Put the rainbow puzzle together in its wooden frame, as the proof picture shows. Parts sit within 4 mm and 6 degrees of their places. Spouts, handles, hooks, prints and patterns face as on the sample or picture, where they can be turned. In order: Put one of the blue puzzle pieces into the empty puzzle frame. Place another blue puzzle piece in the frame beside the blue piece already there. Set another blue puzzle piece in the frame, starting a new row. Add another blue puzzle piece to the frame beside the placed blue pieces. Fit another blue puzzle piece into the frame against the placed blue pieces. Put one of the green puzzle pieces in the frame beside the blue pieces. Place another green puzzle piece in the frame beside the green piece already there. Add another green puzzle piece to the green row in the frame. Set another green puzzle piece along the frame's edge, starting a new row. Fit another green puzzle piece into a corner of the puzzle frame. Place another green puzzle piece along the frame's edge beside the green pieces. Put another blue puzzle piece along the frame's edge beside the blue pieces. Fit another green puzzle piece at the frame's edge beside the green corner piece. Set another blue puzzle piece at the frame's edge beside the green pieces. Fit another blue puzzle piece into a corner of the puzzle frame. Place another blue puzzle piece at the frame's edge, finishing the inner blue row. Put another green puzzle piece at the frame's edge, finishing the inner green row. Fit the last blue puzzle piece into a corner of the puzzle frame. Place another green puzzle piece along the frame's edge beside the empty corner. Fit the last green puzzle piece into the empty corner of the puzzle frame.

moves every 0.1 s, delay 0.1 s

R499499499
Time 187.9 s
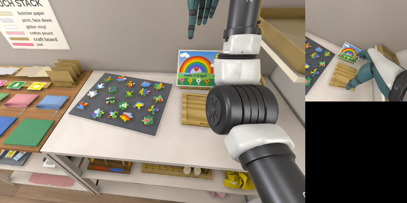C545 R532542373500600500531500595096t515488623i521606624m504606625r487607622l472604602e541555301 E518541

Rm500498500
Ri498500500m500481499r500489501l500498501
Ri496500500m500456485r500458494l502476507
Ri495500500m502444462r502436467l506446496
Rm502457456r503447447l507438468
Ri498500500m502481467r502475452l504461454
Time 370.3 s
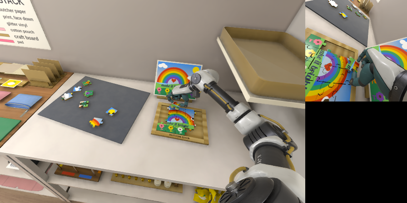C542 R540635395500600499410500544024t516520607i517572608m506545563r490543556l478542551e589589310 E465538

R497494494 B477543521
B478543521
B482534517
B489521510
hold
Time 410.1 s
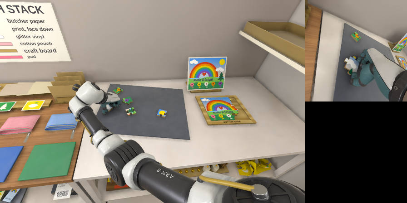C542 R454642390500600500543500590023t516520606i517573607m507544572r490540564l479539558e489603301 E465538

Rt501513497i502488496m500500497r500500497
Rm500500497l501501498
Rm500500497r500500497l500500498
Rm500500497r500500497l500500498
hold
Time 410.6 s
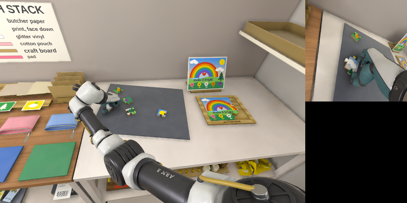C542 R454642390500600500543500590023t516520607i517573607m507544568r490540561l479540555e489603301 E465538

R500497499m500500497r500501497l500501498
R500494499
R502487499m500500497l500501498
R505479500t501513496m500501498r499501498
R517476503500498500500
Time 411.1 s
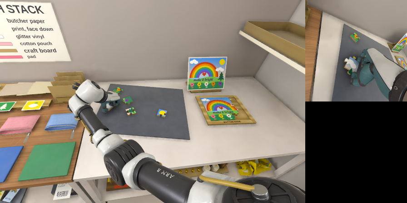C542 R455640390500600500543500590023t516520607i517573607m507544564r491541557l479540552e489603301 E465538

R534478506500495500500
R550486509500492500500m500501499r500502499l500501499
R559491512500491500500
R564496513500490500500
R565497513500490500500
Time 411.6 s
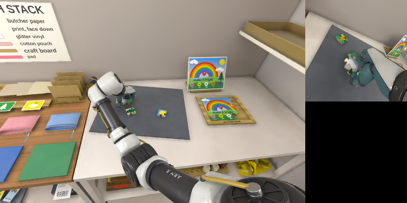C542 R475633394500600500533500594024t516520607i517573607m507545563r490543556l478542551e499610303 E465538

R566498512500490500500
R565498512500491500500
R564498513500491500500
R564498513500490500500
R564498513500490500500
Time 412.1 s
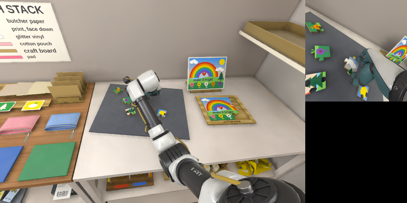C542 R507633402500600500517500599024t516520607i517573607m507545563r490543556l478542551e528618309 E465538

R565498512500490500500
R565498512500491500500
R564498512500490500500
R562498512501491500500
R555499511501492500500
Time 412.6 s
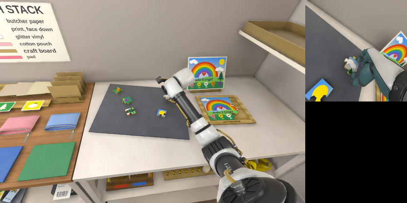C542 R539633408500600500500500600024t516520607i517573607m507545563r490543556l478542551e564611312 E465538

R545501508500494500500
R533503506500495500500
R521503503500497500500
hold
R502498499
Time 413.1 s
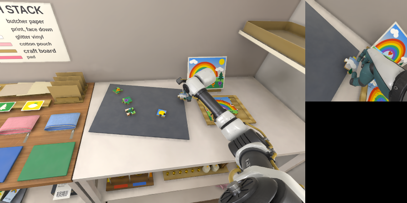C542 R556635412500600500491500600024t516520607i517573607m507545563r490543556l478542551e582599312 E465538

R500498499501500500500
hold
hold
hold
B497497499
B492491497
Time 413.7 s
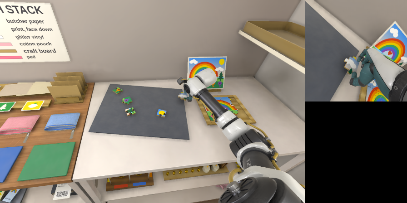C542 R557635413500600500491500600024t516520607i517573607m507545563r490543556l478542551e584598311 E465538

B487484494
R503498498 B482479492
B477474490
B473471488
B472468487
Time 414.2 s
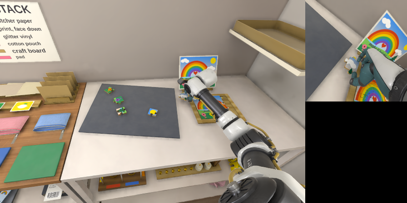C542 R558635412500600500491500600024t516520607i517573607m507545563r490543556l478542551e584598311 E465538

B472468487
B473469488
B475472489
B478475491
B482480492
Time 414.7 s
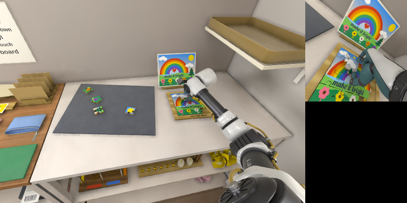C542 R556635413500600500491500600024t516520607i517573607m507545563r490543556l478542551e582599311 E465538

B488486494
B493492497
hold
hold
hold
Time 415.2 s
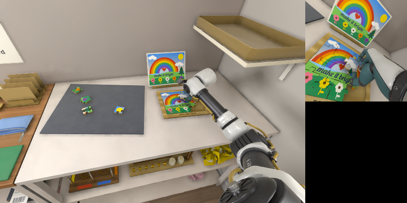C542 R556635412500600500491500600024t516520607i517573607m507545563r490543556l478542551e582599311 E465538

hold
hold
hold
hold
hold
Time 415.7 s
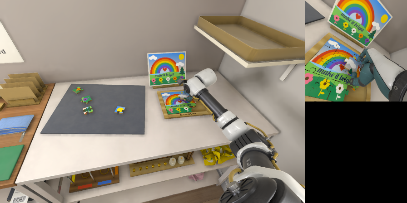C542 R557635413500600500491500600024t516520607i517573607m507545563r490543556l478542551e583598311 E465538

R509494501500499500500
R519491505500498500500
R531492508500496500500
R535496509500496500500
R535501509500496500500
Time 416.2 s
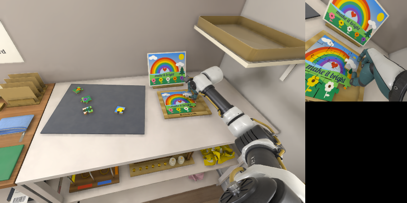C542 R565633415500600500487500599024t516520607i517573607m507545563r490543556l478542551e586594312 E465538

R529506508500496500500
R521511505
R513513502501498500500
R505508500
R502502499
